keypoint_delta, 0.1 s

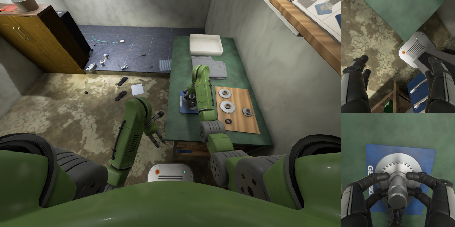R 155 668 514, -2 99 14, 100 1 4, 30, tips 18 -23 131, 18 23 131, -18 19 131, -18 -19 130. L -97 594 208, 7 100 -1, 62 -5 -78, 126, tips 18 74 147, 18 -74 147, -18 -74 147, -18 74 147. Base. Camera 710, 0 87 49, 100 0 0

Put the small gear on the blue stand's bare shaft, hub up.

R499500500505499500496499499t500499500i500500501m500501500r500499500 L500500500 B500500500
